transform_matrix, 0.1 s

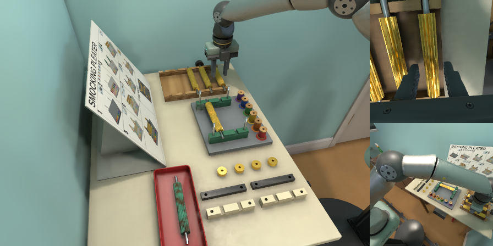R 455 -509 47, 0 0 -100, -100 2 0, 35. Camera 761 275 612, -15 -69 -71, -98 22 -1
matrix: -0.021 -1.000 -0.002 0.455 -1.000 0.021 -0.003 -0.509 0.003 0.002 -1.000 0.047; gripper: 0.035

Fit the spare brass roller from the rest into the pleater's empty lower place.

matrix: -0.022 -1.000 -0.001 0.455 -1.000 0.022 -0.004 -0.509 0.004 0.001 -1.000 0.031
